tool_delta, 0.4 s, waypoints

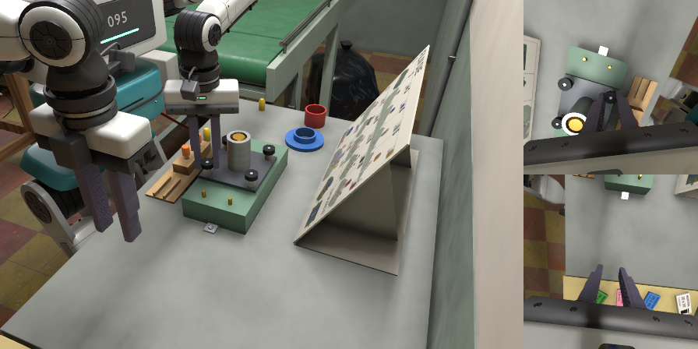R -184 390 394, 0 100 0, 92 0 -39, 35. L -100 485 675, 0 100 0, -100 0 -7, 24. Base. Camera 577, 1 61 79, 100 -2 0

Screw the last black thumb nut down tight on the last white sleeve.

R500500500500501500500 L501500500500501596476 B500500500
